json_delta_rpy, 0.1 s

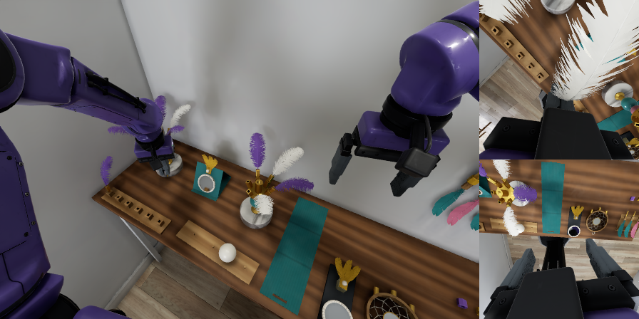R 401 -139 447, 0 0 -100, 0 -100 0, 94. L 488 352 238, 7 3 -100, 43 -90 0, 5. Base. Camera 128 19 741, 66 17 -73, 24 -97 0

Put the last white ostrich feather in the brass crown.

{"left": {"position": {"x": 5.7, "y": -27.4, "z": 0.8}, "rotation": {"roll": -0.8, "pitch": 1.1, "yaw": 5.6}}}
